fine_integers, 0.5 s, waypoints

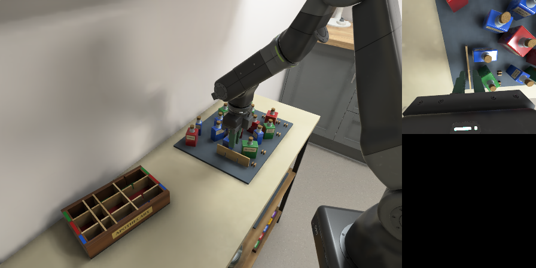R 412 -319 87, 0 0 -100, -44 -90 0, 16. Base. Camera 432 375 638, 10 -79 -61, -99 -16 4
41245,-31877,8665,-30606,7037,-7,1581,0,0,0

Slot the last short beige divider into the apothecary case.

41343,-31913,4817,-30634,7050,-53,1581,-16,-17,1
